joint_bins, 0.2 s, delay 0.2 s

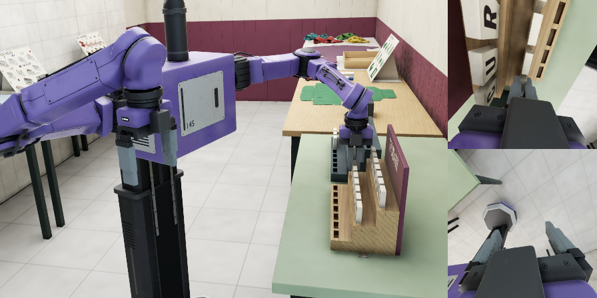R joints 79 99 131 124 -9 -149 91, 328 -408 330, 0 0 -100, 0 -100 0, 94. L joints 93 70 78 113 -64 -96 5, 459 308 110, 1 0 -100, -92 -39 -1, 11. Torso joints 740. Base. Camera 908 -959 648, -56 75 -34, 81 58 -4

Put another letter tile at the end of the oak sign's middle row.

128 128 128 128 128 128 128 255 128 129 128 128 128 128 127 70 128 128 128 128
